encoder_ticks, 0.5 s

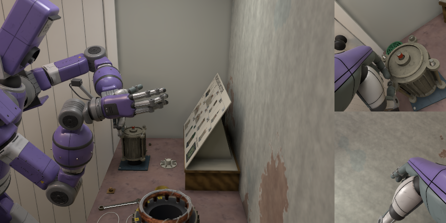R joints 60 -3 15 136 8 -70 79, 545 -237 489, 83 53 18, 52 -85 10, 96, tips 15 -12 123, 21 106 124, 4 106 125, -13 107 122. L joints 132 34 -118 117 87 -104 165, 427 191 165, 0 0 -100, -7 -100 0, 9, tips 17 -30 107, 18 -64 108, 6 -43 74, -10 -40 66. Torso joints 448. Base. Camera 525 -1099 747, 7 93 -35, 100 -8 0
2728,2016,2217,3592,2135,1252,2951,96,15,-12,123,21,106,124,4,106,125,-13,107,122,3551,2435,709,3382,3032,868,3927,9,17,-30,107,18,-64,108,6,-43,74,-10,-40,66,448,0,0,2048

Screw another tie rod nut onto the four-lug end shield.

2729,2016,2217,3592,2135,1251,2951,96,15,-12,123,21,106,124,4,106,125,-13,107,122,3547,2437,706,3389,3021,872,3921,2,17,-31,107,19,-53,107,6,-43,74,-10,-40,66,448,0,0,2048
